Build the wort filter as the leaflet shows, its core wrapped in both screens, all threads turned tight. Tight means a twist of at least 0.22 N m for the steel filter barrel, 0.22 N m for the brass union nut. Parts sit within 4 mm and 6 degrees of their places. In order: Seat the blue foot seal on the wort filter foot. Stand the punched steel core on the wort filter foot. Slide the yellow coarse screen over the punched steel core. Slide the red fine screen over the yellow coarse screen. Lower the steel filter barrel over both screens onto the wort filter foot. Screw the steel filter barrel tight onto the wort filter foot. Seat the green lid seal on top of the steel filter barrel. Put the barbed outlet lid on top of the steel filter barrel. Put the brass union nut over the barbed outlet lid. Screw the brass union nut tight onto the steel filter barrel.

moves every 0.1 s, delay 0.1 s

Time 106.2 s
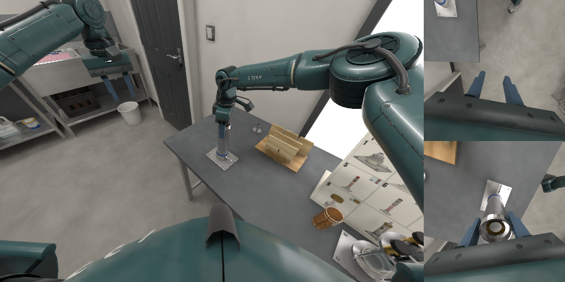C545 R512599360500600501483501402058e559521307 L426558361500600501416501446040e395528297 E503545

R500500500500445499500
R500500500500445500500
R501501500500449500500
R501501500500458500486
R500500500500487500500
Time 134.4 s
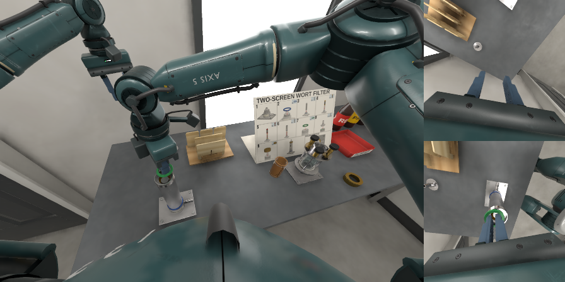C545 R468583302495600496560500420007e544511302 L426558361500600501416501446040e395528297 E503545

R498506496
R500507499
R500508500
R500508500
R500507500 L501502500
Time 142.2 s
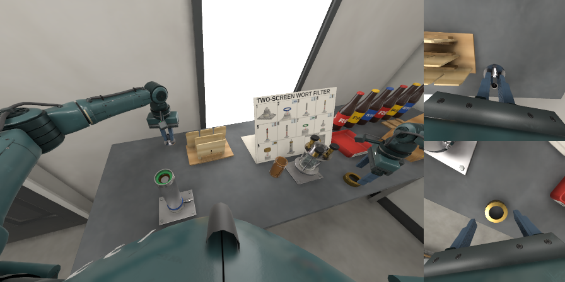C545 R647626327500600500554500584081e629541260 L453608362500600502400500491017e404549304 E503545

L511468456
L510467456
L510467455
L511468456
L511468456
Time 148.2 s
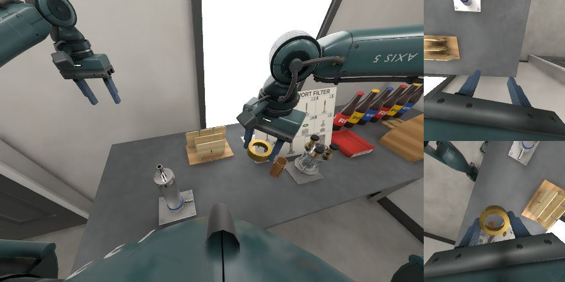C545 R527572309501600500418501557058e601510287 L416558351501600501400501491060e385529288 E503545

R451494493500482500500
R450495493500482501500
R451495493500482501500e454496515
R451494493500481500500e454495511
R451494492500481500500e453498509
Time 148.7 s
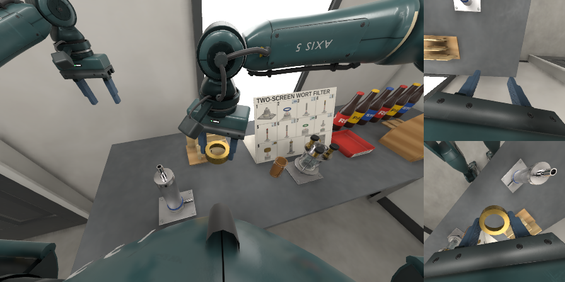C545 R498569305501600500402501521058e572507300 L416558351501600501400501491060e385529288 E503545

R451494492500482500500e453500506
R452495493500482501500e454502503
R452497493500483501500
R455500493500485500500
R468509495501491500500
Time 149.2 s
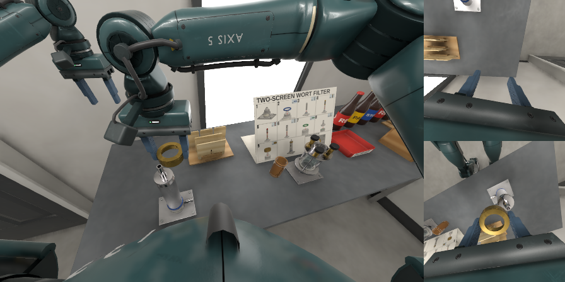C545 R472567301501600500401501489058e546508301 L416558351501600501400501491060e385529288 E503545

R483516498
R495512500500500501500
R499504500
hold
R500500500
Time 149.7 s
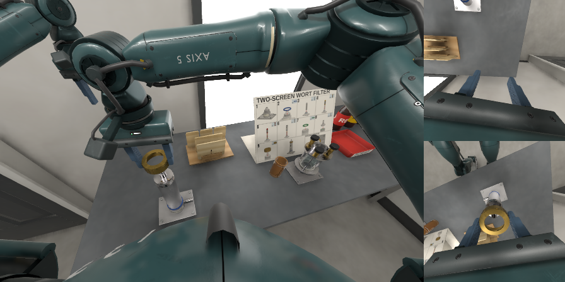C545 R467572300500600500401500486058e542511301 L416558351501600501400501492060e385529288 E503545

R501501500
R501506501
R500512501
R500519500
R500525500
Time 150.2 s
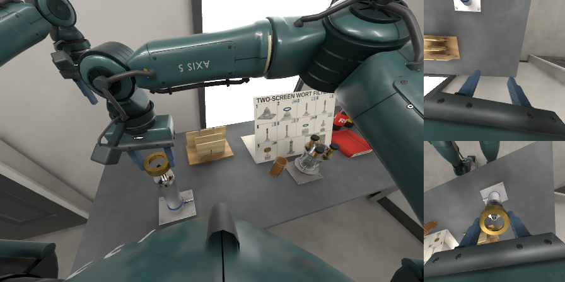C545 R467575300500600500401501486058e542512302 L416558351501600501400501491060e385529288 E503545

R500527500
R500524500
R500518500
R500511500500503500500
R500505500500521500500e498495498
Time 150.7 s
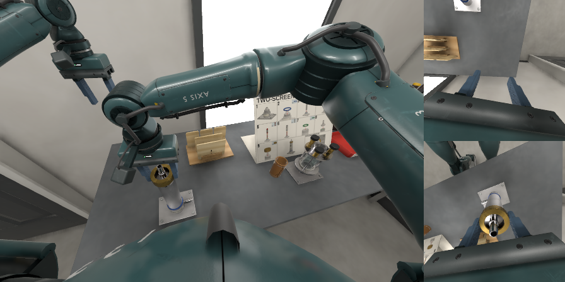C545 R467588300500600500401500488058e541518304 L416558351501600501400501491060e385529288 E503545

R499501500500540500500
R499501500501551500500
R499501500501554500500
R499501500501556501500
R498501500501556501500e496486494
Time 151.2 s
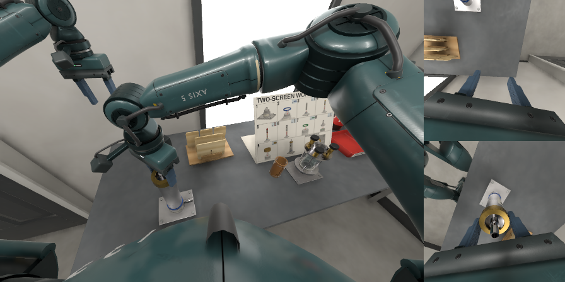C545 R467588300501600500429501570058e539513302 L416558351501600501400501491060e385529288 E503545

R498501500501556501500
R498501500501556501500
R498501500501556501500e494484490
R498501499501556501500
R498501499501556501500
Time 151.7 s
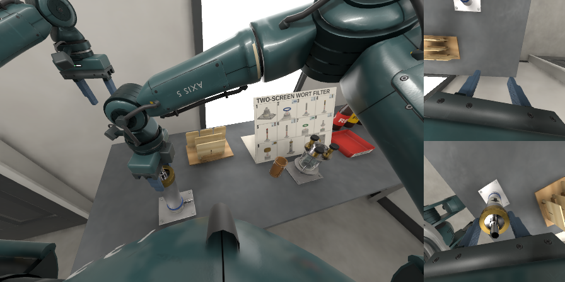C545 R467588300501600499515500599058e537507299 L416558351501600501400501491060e385529288 E503545

R498500499501556500500
R497500499501556500500
R497500499501556500500
R497500499501556500500e491488489
R497500499501556500500e495494495
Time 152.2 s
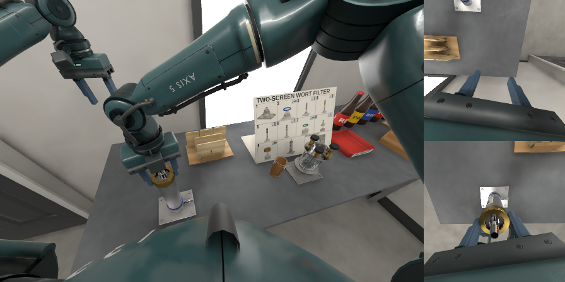C545 R467588300500600500596500527058e533498292 L416558351501600501400501491060e385529288 E503545

R497500499501556500500e497498498
R497500499501556500500e497498498
R497500499500556500500e497498497
R497500499500556500500e496496495
R497500499500554500500
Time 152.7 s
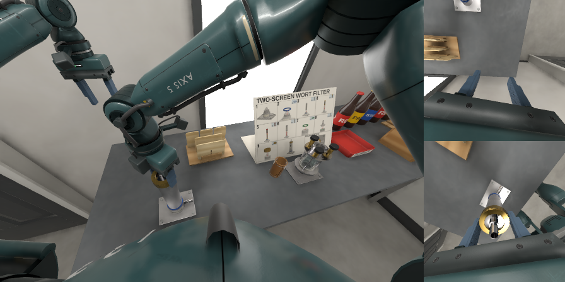C545 R468589300501600500579500438058e533498292 L416558351501600501400501491060e384529288 E503545

R497500498500544501510
R497500499500507500508
R498500499500468500500
R500500501500449500500
R501500501500445500500
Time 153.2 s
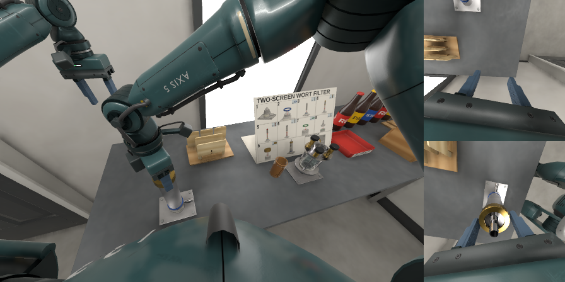C545 R467589300500600500570500429066e532497291 L416558351501600501400501491060e385529288 E503545

R500500500501445500500
R500500500501445500500
R501500500500445500500
R501500501500445499500
R500500500500445499500
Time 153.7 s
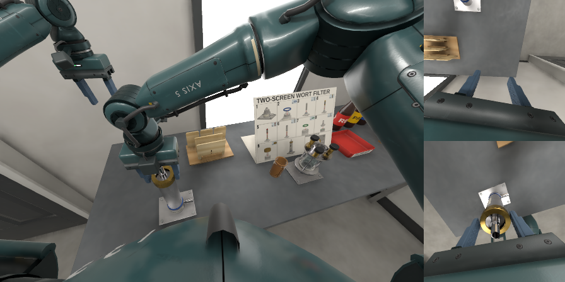C545 R467589300500600500597500525066e537505297 L416558351501600501400501491060e385529288 E503545

R500500500500445500500
R500500500500445500500
R500500500500445500500
R500500500500445499500
R501501500500444499500
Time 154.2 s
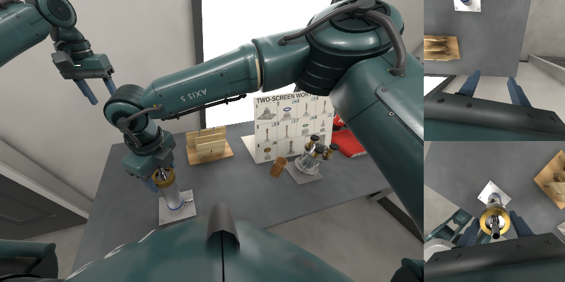C545 R467589300500600501527499596066e539513302 L416558351501600501400501491060e385529288 E503545

R500500501500444500500
R500500500499445500500
R500500500500445499500e502509503
R500500500500445500500
R500500500500445500500
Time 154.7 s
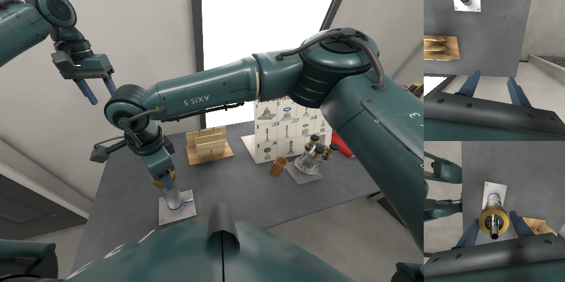C545 R467589300500600501430500572066e541519304 L416558351501600501400501491060e385529288 E503545

R501501501500444499500
R500501500500444499500
R500500500500445500500e500504501
R500500499500445500500
R500500500500444499500
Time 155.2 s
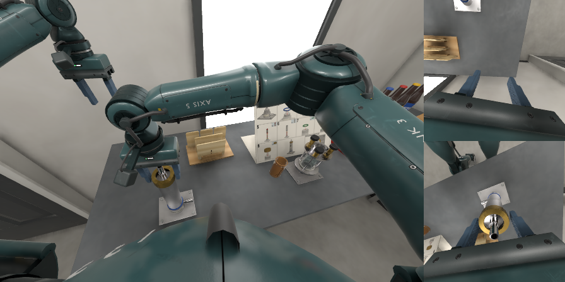C545 R467589300500600501406500466066e542524306 L416558351501600501400501491060e385529288 E503545

R500500500500444499500
R500500500499445500500
R501500500499446500500
R500500500500449500500
R500501500500468499500
